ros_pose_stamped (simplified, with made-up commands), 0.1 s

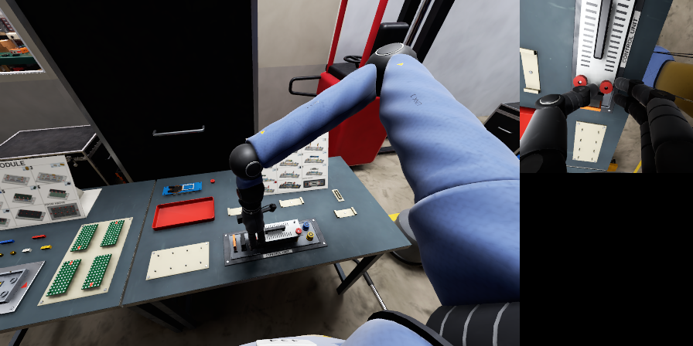R 496 -68 111, 0 0 -100, -99 -13 0, 26, tips 0 -25 176, 15 23 178, -15 23 178. Base. Head -12 43. Camera 138 -22 777, 71 -14 -68, -20 -98 0
pose: {position: {x: 0.4955, y: -0.0680, z: 0.1112}, orientation: {x: 0.752, y: -0.660, z: 0.001, w: 0.001}}
gripper: {position: 0.0261}
thumb: {thumb_x: 0.0000, thumb_y: -0.0252, thumb_z: 0.1762}
index: {index_x: 0.0152, index_y: 0.0233, index_z: 0.1779}
middle: {middle_x: -0.0152, middle_y: 0.0235, middle_z: 0.1779}
base: {forward: 0.0000, left: 0.0000, turn_left: 0.000}
head: {pan: -0.202, tilt: 0.749}

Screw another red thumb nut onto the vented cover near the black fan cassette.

pose: {position: {x: 0.4956, y: -0.0670, z: 0.1117}, orientation: {x: 0.876, y: -0.482, z: 0.000, w: 0.001}}
gripper: {position: 0.0263}
thumb: {thumb_x: 0.0000, thumb_y: -0.0256, thumb_z: 0.1762}
index: {index_x: 0.0152, index_y: 0.0234, index_z: 0.1778}
middle: {middle_x: -0.0152, middle_y: 0.0236, middle_z: 0.1780}
head: {pan: -0.204, tilt: 0.750}
